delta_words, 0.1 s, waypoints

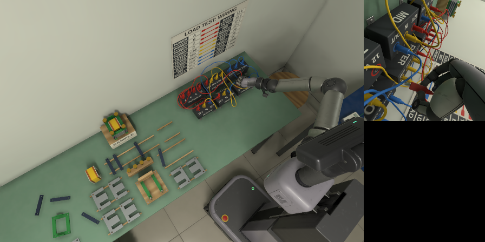R 335 1211 786, -33 50 80, -94 -9 -33, 2, tips 13 27 90, 16 46 92, 5 38 53, -8 37 48. Base. Camera 1329, 1 92 40, 100 -1 0

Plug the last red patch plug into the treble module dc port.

R right 1 down 36 away 1 tipaway 1 close 2t501504498i501496497m500500500r500500500 B500499499
